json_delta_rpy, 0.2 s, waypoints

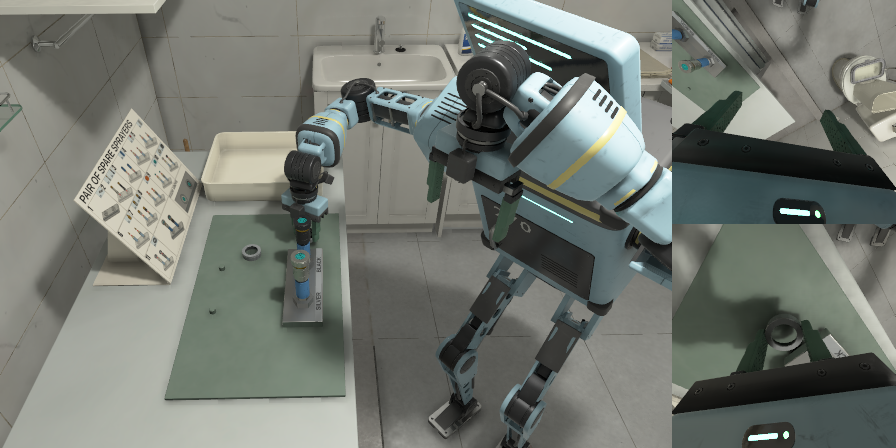R 354 -476 40, 0 0 -100, -32 95 0, 48. L 431 23 450, 0 0 -100, 0 100 0, 110. Base. Camera 955 336 912, -50 -58 -64, -75 66 0

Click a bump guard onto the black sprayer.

{"right": {"position": {"x": 0.0, "y": 0.0, "z": 13.0}, "rotation": {"roll": 0.0, "pitch": 0.0, "yaw": -2.0}, "grip": 0.34}, "left": {"position": {"x": 0.1, "y": -0.2, "z": -0.2}}, "base": {"forward": 0.1, "left": 0.1, "turn_left": 0.0}}
